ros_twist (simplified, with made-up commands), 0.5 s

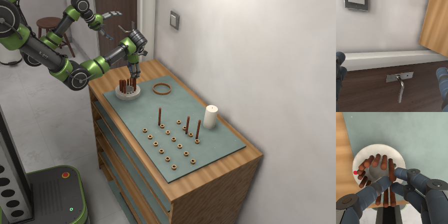R 598 52 1002, 4 -5 -100, 17 -98 5, 1, tips 0 -10 146, 12 12 148, -12 5 146. L 576 327 1161, 91 19 -38, -37 -8 -93, 126, tips 0 75 145, 12 -74 147, -12 -74 147. Base. Camera 229 -1209 1825, 33 70 -63, 92 -37 6

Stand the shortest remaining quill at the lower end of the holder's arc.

right_twist: {linear: {x: 0.001, y: 0.000, z: -0.011}, angular: {x: 0.00, y: 0.00, z: 0.00}}
right_gripper: {position: 0.000}
right_thumb: {thumb_x: 0.000, thumb_y: 0.000, thumb_z: 0.000}
right_index: {index_x: 0.000, index_y: 0.000, index_z: 0.000}
right_middle: {middle_x: 0.000, middle_y: 0.000, middle_z: 0.000}
left_twist: {linear: {x: 0.000, y: 0.000, z: 0.000}, angular: {x: 0.00, y: 0.00, z: 0.00}}
left_gripper: {position: 0.126}
left_thumb: {thumb_x: 0.000, thumb_y: 0.000, thumb_z: 0.000}
left_index: {index_x: 0.000, index_y: 0.000, index_z: 0.000}
left_middle: {middle_x: 0.000, middle_y: 0.000, middle_z: 0.000}
cmd_vel: {linear: {x: 0.000, y: 0.000}, angular: {z: 0.000}}
